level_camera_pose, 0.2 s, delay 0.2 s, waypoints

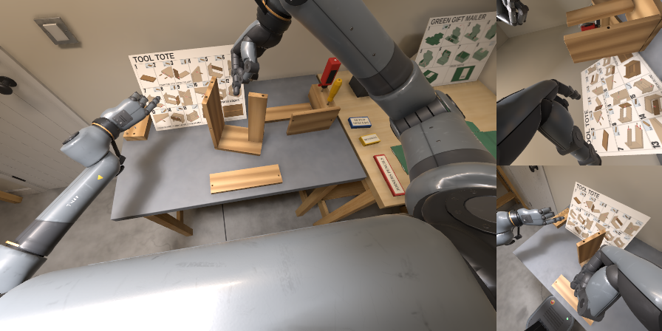R -20 305 357, -18 77 -61, -45 48 75, 0, tips 23 43 81, 23 47 124, 6 44 75, -13 40 67. L -355 457 465, -22 38 90, -89 31 -35, 71, tips 17 13 122, 29 -105 124, 6 -44 75, -13 -40 67. Base. Head -9 62. Camera 698, 0 89 46, 100 0 0
R495576339482577439455548575000t500500500i500500500m500500500r500500500 L411614366478538590411531465071t500500500i500500500m500500500r500500500 B500500500 E500500

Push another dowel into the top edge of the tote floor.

R495576339482578440455548575000t502499499i500501500 L380641378467585541487539409070t500500501i500501501m500500501 E500499
